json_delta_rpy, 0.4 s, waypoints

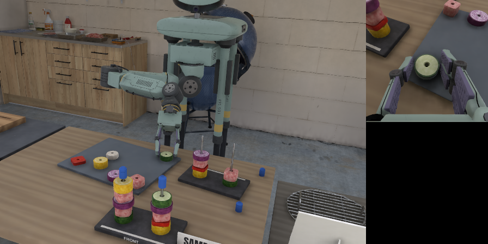R 724 82 39, 77 21 -60, 27 -96 1, 48. Base. Camera 1672 429 526, -89 -28 -35, -31 95 5

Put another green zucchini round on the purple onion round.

{"arm": {"position": {"x": 0.0, "y": -0.1, "z": 0.2}, "grip": 0.33}, "base": {"forward": -0.1, "left": 0.0, "turn_left": 0.0}}
